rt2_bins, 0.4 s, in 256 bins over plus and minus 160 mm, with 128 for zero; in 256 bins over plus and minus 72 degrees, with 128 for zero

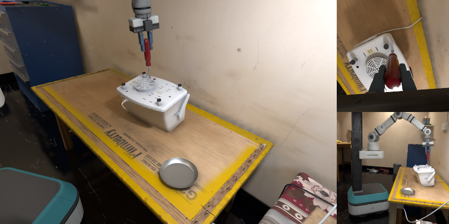R 559 -430 315, 11 -6 -99, 70 -71 12, 26. Base. Camera -262 -711 528, 83 18 -52, 23 -97 4

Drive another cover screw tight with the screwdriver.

0 127 129 128 132 127 98 255 128 128 128
